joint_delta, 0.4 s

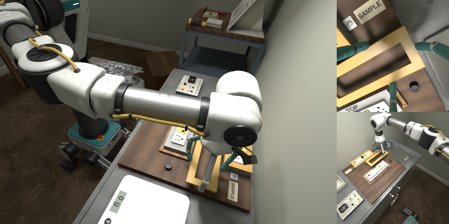R joints 93 29 -83 38 -96 91 -24, 752 -278 72, -1 0 -100, -84 -54 0, 97, tips 0 -56 199, 46 27 200, -49 29 200. Torso joints 269. Camera 721 -573 560, -23 69 -69, 93 37 6

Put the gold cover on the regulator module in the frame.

R511543507672525558630485t500511500i488494499m514489499
